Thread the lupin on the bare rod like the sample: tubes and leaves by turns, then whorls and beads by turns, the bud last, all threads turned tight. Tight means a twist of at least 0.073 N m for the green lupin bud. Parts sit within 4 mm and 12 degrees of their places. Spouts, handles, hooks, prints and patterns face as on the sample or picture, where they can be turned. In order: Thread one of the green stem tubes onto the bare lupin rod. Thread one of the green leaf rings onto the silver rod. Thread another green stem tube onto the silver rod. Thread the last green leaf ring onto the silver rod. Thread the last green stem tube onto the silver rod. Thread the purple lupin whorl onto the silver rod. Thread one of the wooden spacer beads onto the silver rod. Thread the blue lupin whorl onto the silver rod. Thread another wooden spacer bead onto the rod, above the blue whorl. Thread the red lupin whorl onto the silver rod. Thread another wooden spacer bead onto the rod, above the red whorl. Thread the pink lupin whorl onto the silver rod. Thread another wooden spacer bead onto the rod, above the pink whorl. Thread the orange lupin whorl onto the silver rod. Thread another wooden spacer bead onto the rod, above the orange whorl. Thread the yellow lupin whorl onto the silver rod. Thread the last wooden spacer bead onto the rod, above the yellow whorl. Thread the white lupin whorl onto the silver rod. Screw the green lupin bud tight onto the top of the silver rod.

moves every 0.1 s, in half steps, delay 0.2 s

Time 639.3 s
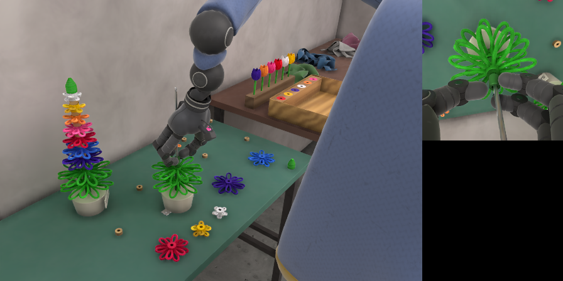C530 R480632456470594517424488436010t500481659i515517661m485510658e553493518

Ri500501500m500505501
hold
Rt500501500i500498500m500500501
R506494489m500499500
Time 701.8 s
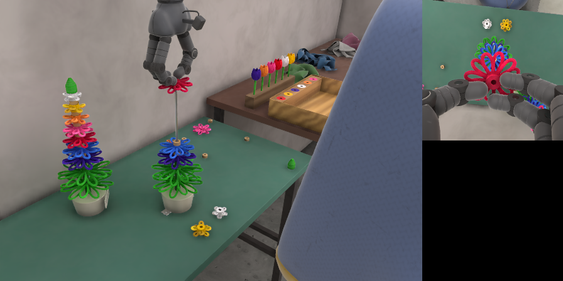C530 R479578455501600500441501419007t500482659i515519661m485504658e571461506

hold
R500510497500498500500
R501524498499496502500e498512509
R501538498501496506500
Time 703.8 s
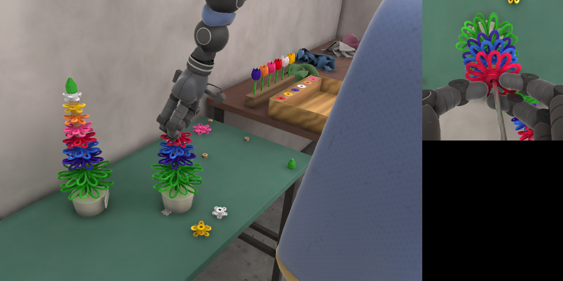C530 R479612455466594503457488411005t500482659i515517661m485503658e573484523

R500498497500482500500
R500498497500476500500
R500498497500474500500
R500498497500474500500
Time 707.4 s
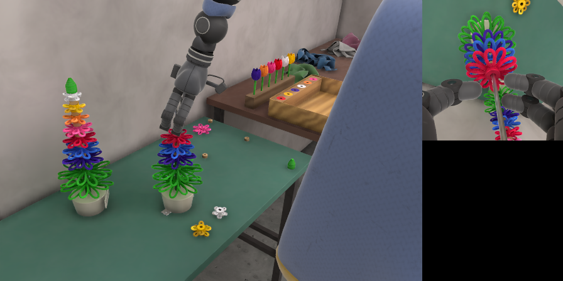C530 R479609455467594494483488402026t500474659i515524660m485523660e581486527

hold
hold
hold
R511494496t500502500i500498500m500499500
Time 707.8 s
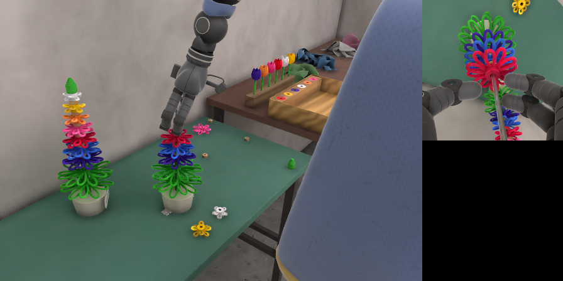C530 R479609455467594494483488402026t500474659i515524660m485523660e581486527

R523490493
R543486493e539488505
R562486498501500498500e552484507
R577494519502500494500e565494514
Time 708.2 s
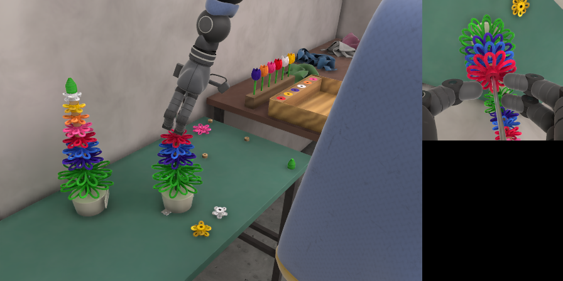C530 R481608455467594494483488402024t500476658i515522660m485523660e583485527

R578510540503500487500e567506521
R566530561502502484500e560518521
R552542573502504484500e548524519
R534548577502508484500e530530520
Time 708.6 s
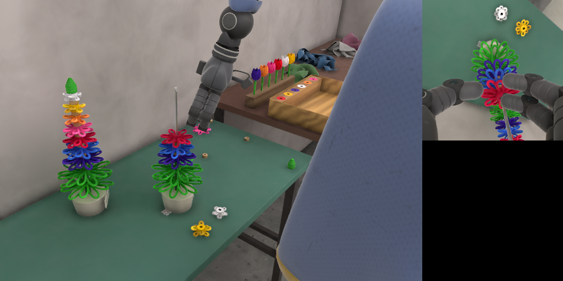C530 R497608459470595495483490402023t500476658i515522660m485522660e595483530

R520552579502510484500e509532517
R507560579502512484500e492534514
R497562576504514485500
R492566572504514485500
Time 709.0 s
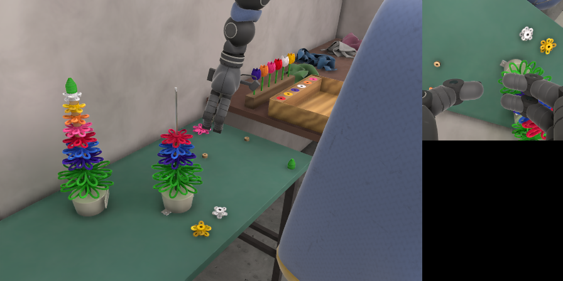C530 R505618477481598497477492403023t500476658i515522660m485522660e602489534

R488568571504512485500
R486570570502514484500e455544509
R483568571503514487500e454540505
R482568569502512491500e462546506
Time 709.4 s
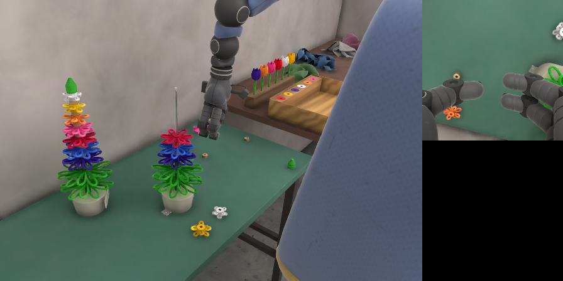C530 R504633494492600499467496406023t500476658i515522660m485522660e596497536

R483566568502510494500e473550509
R482560562e483544509
R486548555
R489532537
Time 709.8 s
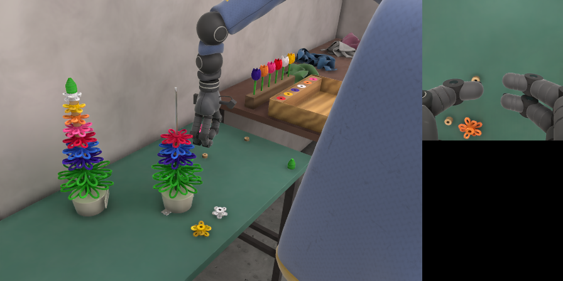C530 R500649510501600499458499409023t500476658i515522660m485522660e588507538

R494518521
R497508508
hold
hold
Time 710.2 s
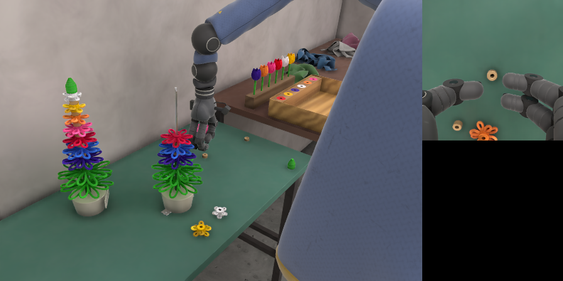C530 R498658519501600499458500409023t500476658i515522660m485522660e586513539

hold
R497510498e505530509
R497524498e505554514
R498534499e501552511
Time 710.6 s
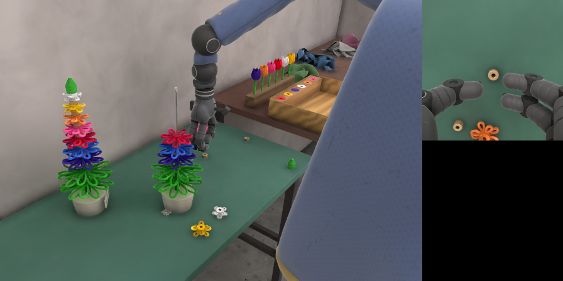C530 R497658519500600500458500409023t500476658i515522660m485522660e586513539

R496534499
R498526496
R500514497
R500506497
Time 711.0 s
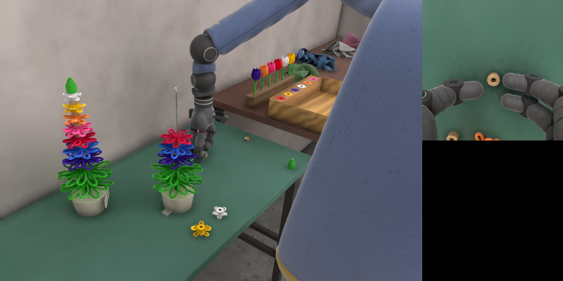C530 R497666520501600500458500409023t500476658i515522660m485522660e586522541

hold
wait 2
Rt500504500i500495500m500495500
hold
Rt500504500i500495500m500495500
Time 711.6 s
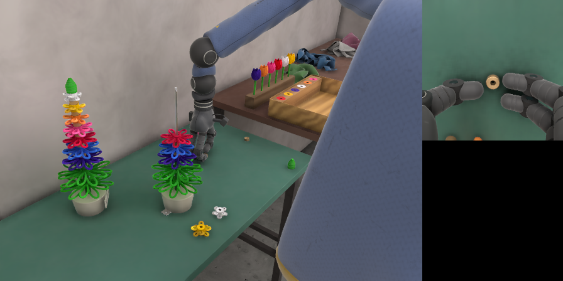C530 R497667519500600500458500409023t500476658i515522660m485522660e585524541

Rt500503500i500495500m500495500
Rt500503500i500495500m500495500
Rt500503500i500495500m500495500
Rt500499500i500499500m500495500
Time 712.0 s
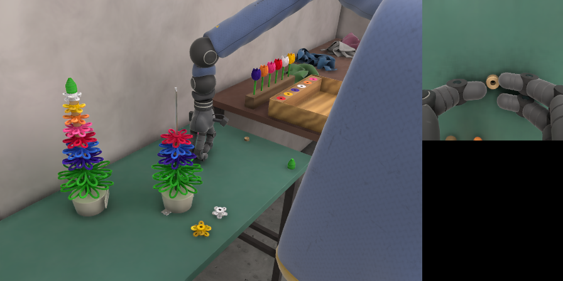C530 R497667519500600500458500409013t500481659i515516660m485516660e585524541

Rm500495500
Ri500500499m500495500
Rt500502499i500498499m500500499
Rt500505499i500496499m500500499
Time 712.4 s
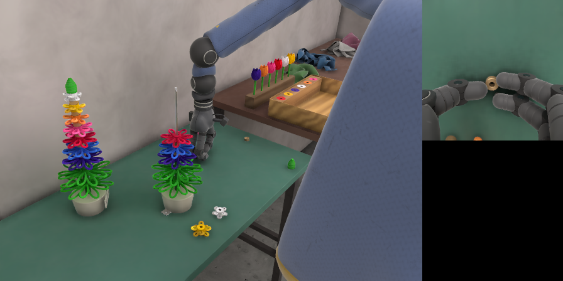C530 R497667519500600500458500409008t500481659i515514661m485510660e585524541

Rt500506500i500495500m500498500
Rt500502499i500498499m500499500
Rt500502498i500497498m500498500
Ri500496497
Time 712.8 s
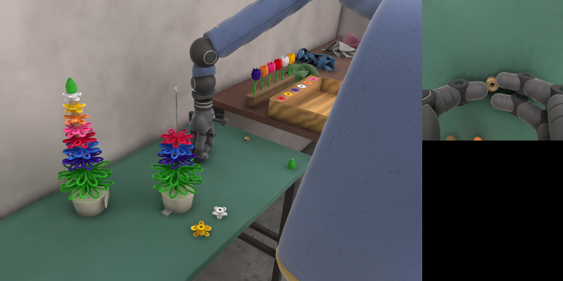C530 R497667519500600500458500409006t500483659i515514661m485509659e585524541

Rt500504498i500495497m500497499
hold
hold
Rt500502499i500497499m500501500
Rt500499500i500499500
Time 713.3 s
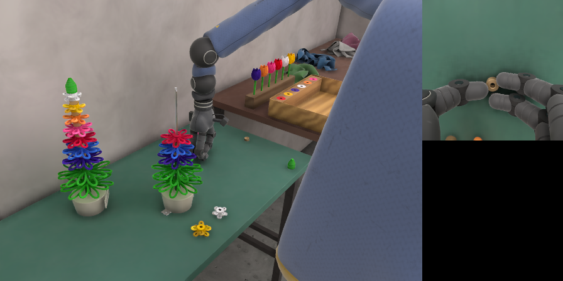C530 R497667519500600500458500409004t500483659i515514661m485505659e585524541

Rt500498500i500501500m500503501
Rt500497500i500503500m500504500
Rt500496500i500505500m500506500
Rt500494500i500508500m500514501
Rt500496500i500506499
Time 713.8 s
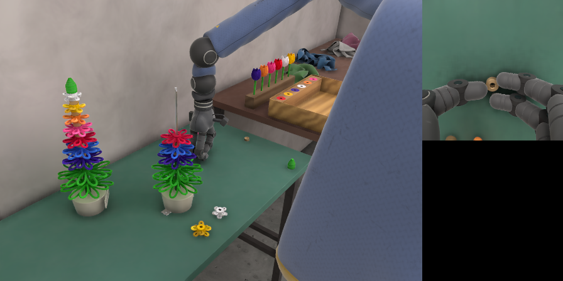C530 R497667519500600500458500409008t500481659i515515661m485508659e585524541

Rt500498500
hold
hold
hold
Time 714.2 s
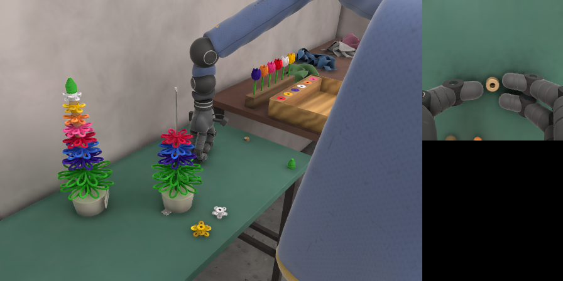C530 R497667519500600500458500409023t500476659i515522660m485521660e585524541

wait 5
R497498500t500506500i500495500m500495500
R496498502
R496498502t500505500i500495500m500495500
Rt500504500i500495500m500495500
Ri500495500m500495500
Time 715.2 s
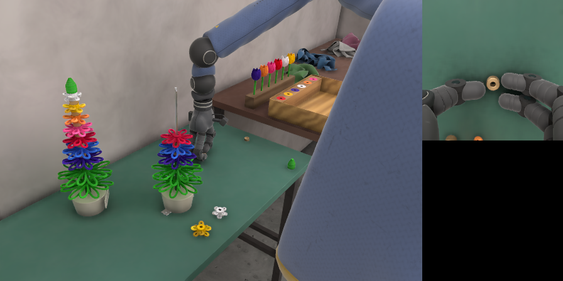C530 R496668520500600500458500409016t500480659i515519660m485518660e585524541

Rt500503500i500495500m500495500
Rt500499500i500500499m500495500
Rt500499499i500500499m500495500
R500498497t500501499i500498499m500500499
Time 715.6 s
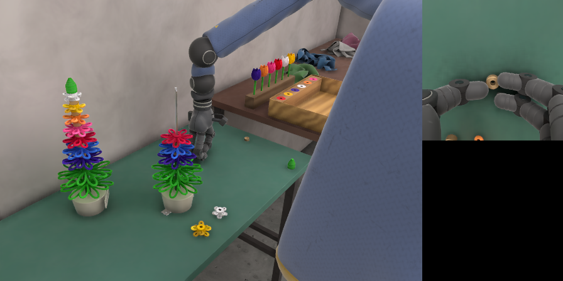C530 R496667520500600500458500409009t500483660i515515661m485513660e585524541

Rt500503498i500497499m500500499
Rt500504498i500496499m500500499
hold
hold
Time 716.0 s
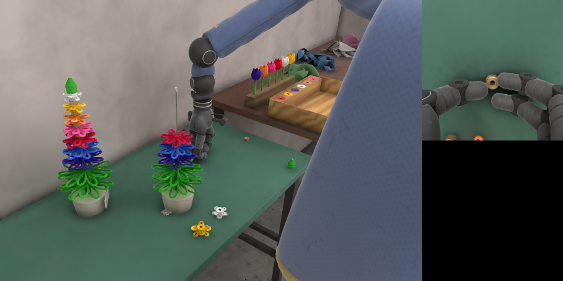C530 R496668520500600500458500409007t500482659i515515660m485510660e585524541

hold
hold
R500486497
R500472497
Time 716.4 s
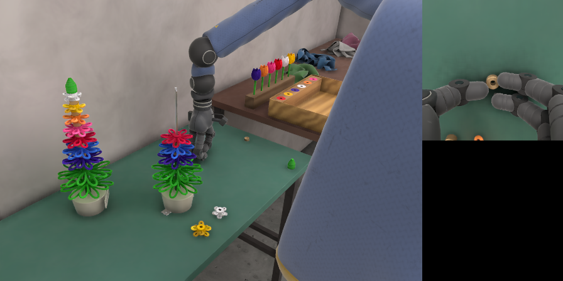C530 R496667520500600500458500409007t500483659i515515661m485510659e585524541

R498448496
R499428494e512456494
R497410490e512444491
R494400485e511442489
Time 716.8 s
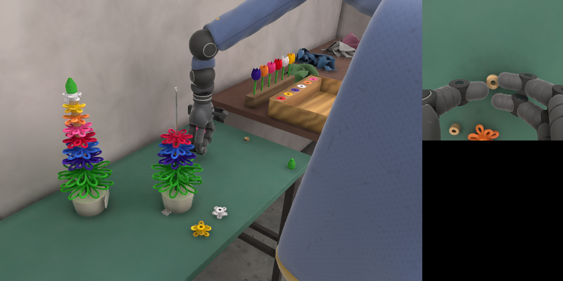C530 R496660520500600500458500409007t500483659i515516661m485510659e586521541

R491396478e508442486
R489398471e507444485
R486400466e501446483
R485402461e497448480
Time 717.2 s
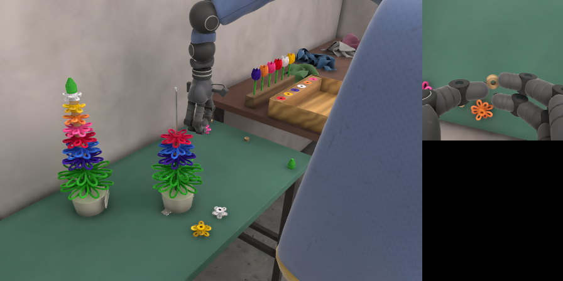C530 R495638516500600500458500409007t500483659i515516661m485510659e590507538

R484404455e494448478
R482408451e490450477
R480412444e488450476
R478414443
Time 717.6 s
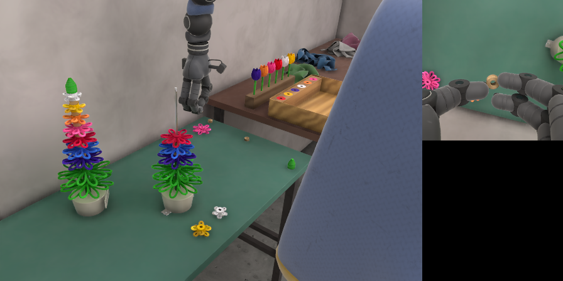C530 R492617507500600500458500409007t500483659i515516661m485510659e590494533

R476416439
R478418437
R474418435e479434456
R476420433t500502499i500495497e478418443
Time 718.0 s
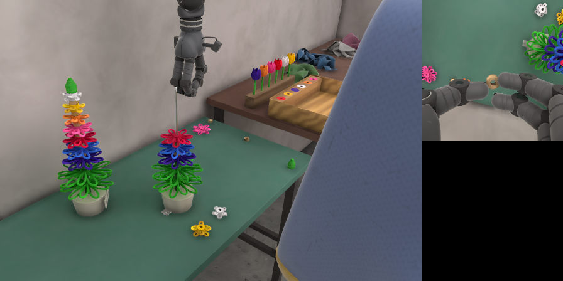C530 R487599495500600500458500409007t500483659i515516661m485510659e587483527

R475422428e479434449
R476430423e476458462
R481444417e474470468
R484456409e470476470
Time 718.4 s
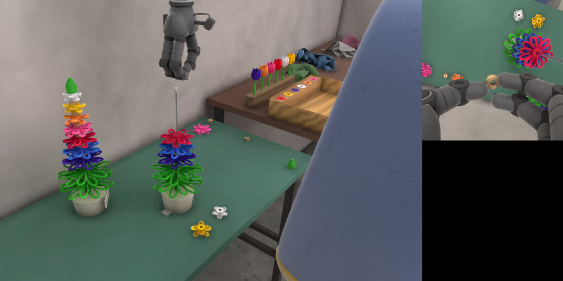C530 R482582480500600501458501409007t500483659i515515660m485510659e582468516

R490472411e471484475
R493482421
R496490444
R497494465
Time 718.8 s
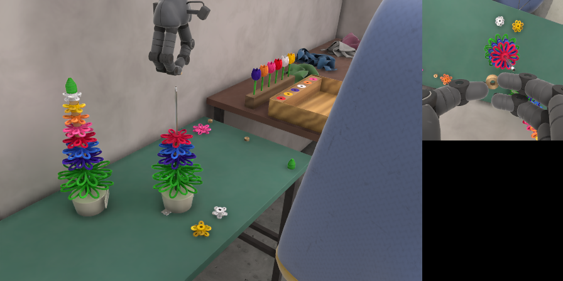C530 R480574461500600501458501409007t500483659i515515660m485510659e575461508

R498498483
hold
R500498497
hold
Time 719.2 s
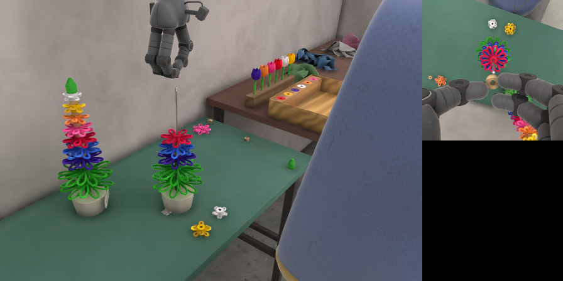C530 R479573455500600500458500409007t500483659i515515660m485510659e572460506

R501500496
R499508494
R498518493
R499520494
R501518496
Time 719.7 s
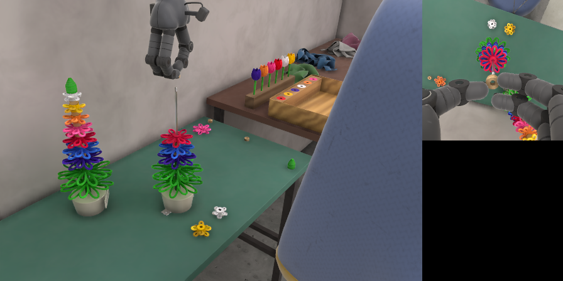C530 R479574455500600500458500409007t500483659i515515660m485510659e572461506

R501514496
R500512497
R500510497
R500508497
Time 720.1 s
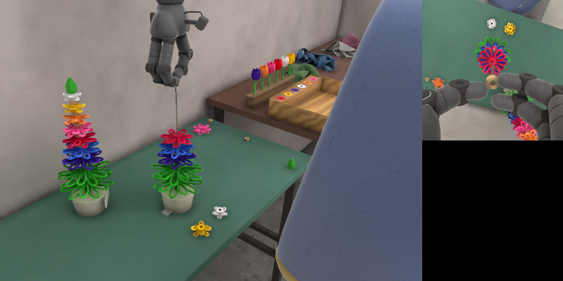C530 R479579454500600500458500409007t500483659i515515660m485510659e570463508

R500504497
hold
hold
hold
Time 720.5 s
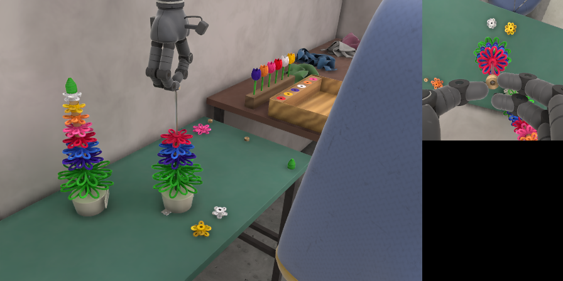C530 R479581455500600500458500409007t500483659i515515660m485510659e569465508

R500508497e499504502
R501520498e498508506
R501528498501500506500
R501534498502500514500
R504546498502500524500
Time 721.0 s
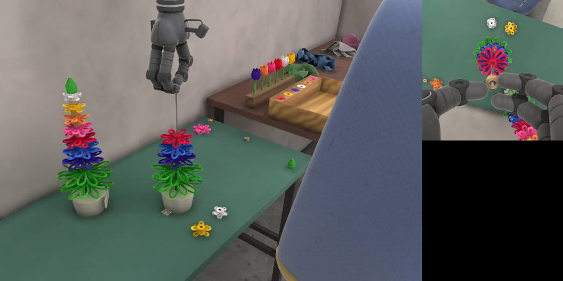C530 R479583455500600500458500409007t500483659i515515660m485510659e569465508

R504552498503500532500
R504556498503500535500
R504558498503500532500e535552547
R502560497502500524500e518552539
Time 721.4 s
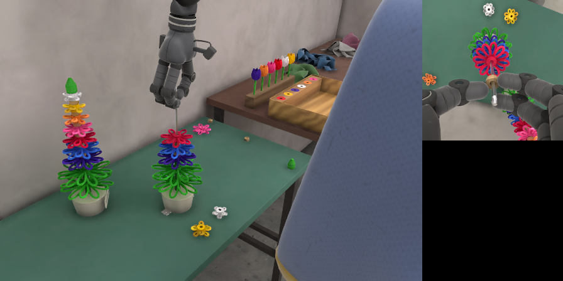C530 R479593455484599501458494409007t500483659i515515660m485510659e574473516

R502560497502500514500e501552531
R501546498e496542522
R500528497500500503500e497526513
R500512497
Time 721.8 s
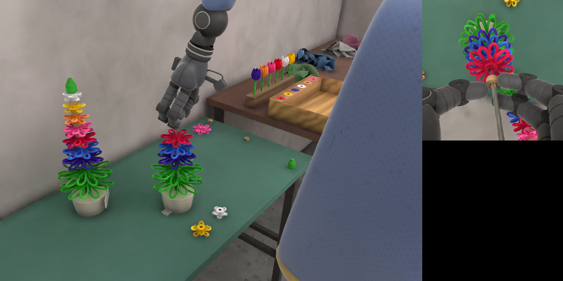C530 R479606455467594502460488409007t500483659i515515660m485510659e576483524

hold
hold
R501496498t500502500i500496498
R501494498t500501500i500499499
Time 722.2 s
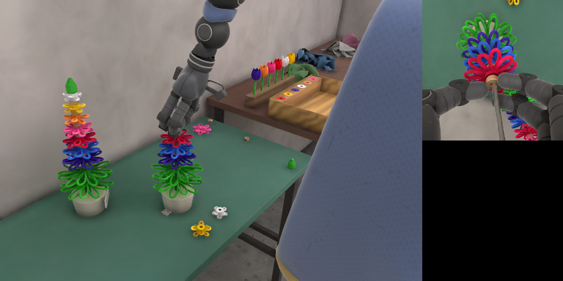C530 R479610455466594503460488409007t500483659i515515660m485510659e575486525

R500490497t500499500i500501500m500501500
R500486497t500497500i500502500m500503500
R500484497t500496500i500504500m500504500
R500486497t500492500i500508500m500512501
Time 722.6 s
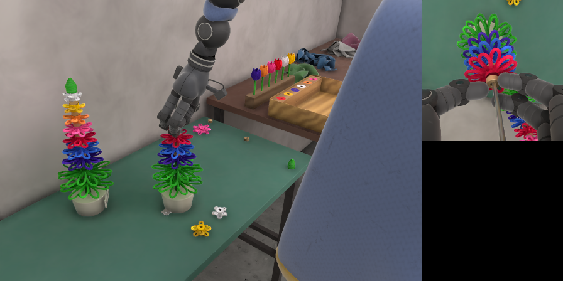C530 R479609455466594502460488409007t500483659i515516660m485510659e575486525

Ri500506500m500511501
R500496497
Rt500499500m500504500
hold
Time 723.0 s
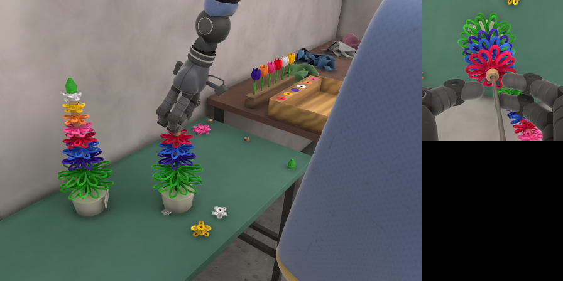C530 R479607455466594503460488409022t500476659i515522660m485519660e576484525

R501498496t500502500i500499500m500499500
R509494492m500499500
R523490487
R545484484e530486503
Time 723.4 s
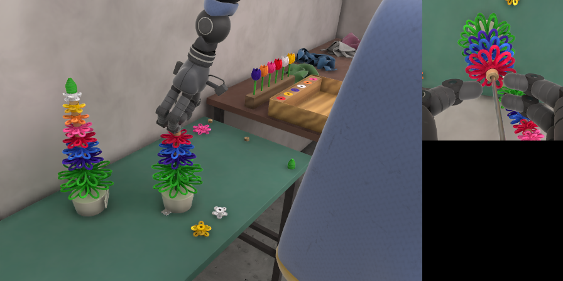C530 R480607455466594502460488409024t500476659i515523660m485522660e576484525

R565484487500500497500e548482507
R575492515499500494500e571496519
R575506547499500492500e588516533
R559518578499500489500e590530537
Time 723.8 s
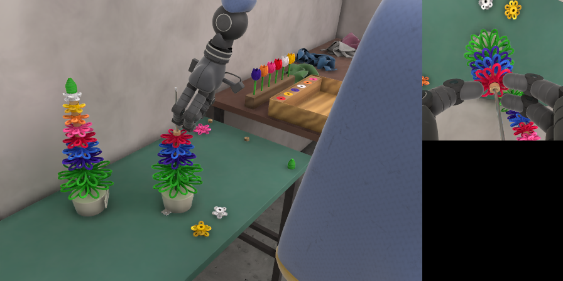C530 R491604453467594503460488409023t500477659i515522660m485522660e582481525

R536526594499500489500e578536533
R516530598500502487500
R503532598500504487500
R494536599500508490500
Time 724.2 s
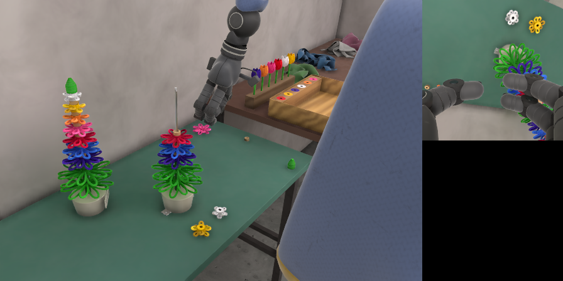C530 R502609472473596501459490409023t500477659i515522660m485522660e601486532

R492538599500512490500e513532515
R491540597500514490500e500526510
R490540595502516491500e493530510
R490544595502514491500e490532510
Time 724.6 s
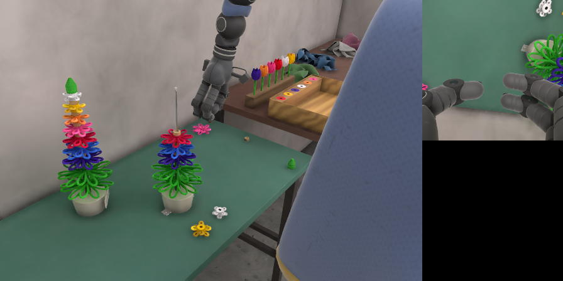C530 R501618494482598501452492412023t500477659i515522660m485522660e606493536

R490546595500514490500
R491546594500514490500
R492548592500514490500
R492548592500514490500e474532508
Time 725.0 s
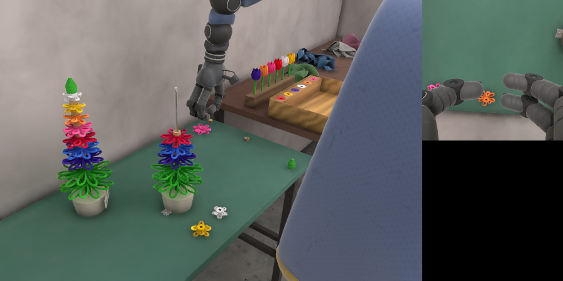C530 R499628516490599501443495418023t500477659i515522660m485522660e605500538

R492550592500514493500e468532506
R492550592499514492500e464536505
R492552592499512492500
R492552592501508496500
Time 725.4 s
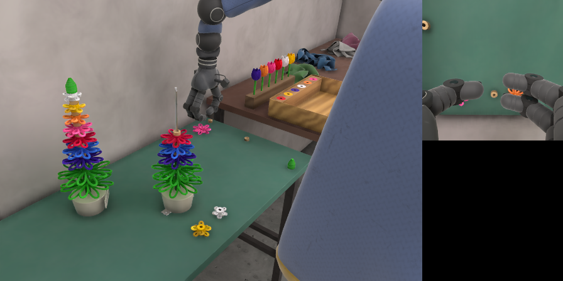C530 R497640537497600500434498425023t500477659i515522660m485522660e599507540

R494552589e481560511
R493548581e486568512
R495542569e484558508
R495530549
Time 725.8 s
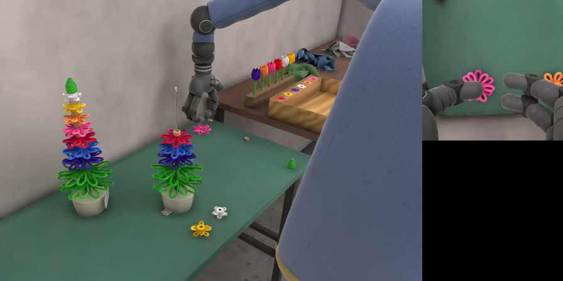C530 R496652557501600499431499428023t500477659i515522660m485522660e593517541

R495516526
R498504509
R499498502
hold
